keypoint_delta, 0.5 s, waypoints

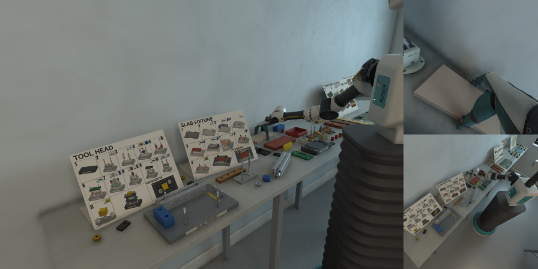R 387 645 1665, -4 100 5, -65 -7 76, 88, tips 15 -6 125, 23 98 127, 6 95 125, -10 40 65, -21 40 58. Base. Camera 664, -1 35 94, 100 4 0

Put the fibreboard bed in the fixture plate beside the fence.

R499465494489500513512502486t502548499i499480502m500475497r500500494l501501496 B500500500
